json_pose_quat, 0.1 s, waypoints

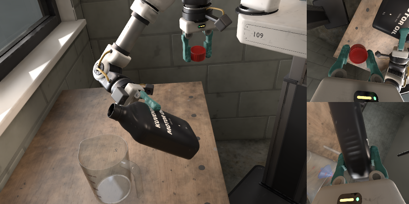R 564 -168 189, 12 95 -30, -54 31 78, 56. L 394 -151 299, 0 0 -100, 89 -45 0, 38. Camera 872 238 579, -52 -64 -56, -73 68 -9
{"right": {"position": [0.564, -0.168, 0.189], "rotation": [0.215, -0.196, 0.781, 0.553], "gripper": 0.056}, "left": {"position": [0.394, -0.151, 0.299], "rotation": [0.000, -0.852, -0.524, -0.002], "gripper": 0.038}}

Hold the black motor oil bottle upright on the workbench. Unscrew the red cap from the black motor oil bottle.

{"right": {"position": [0.557, -0.164, 0.179], "rotation": [0.151, -0.129, 0.764, 0.614], "gripper": 0.047}, "left": {"position": [0.394, -0.151, 0.298], "rotation": [0.000, -0.855, -0.518, -0.002], "gripper": 0.028}}
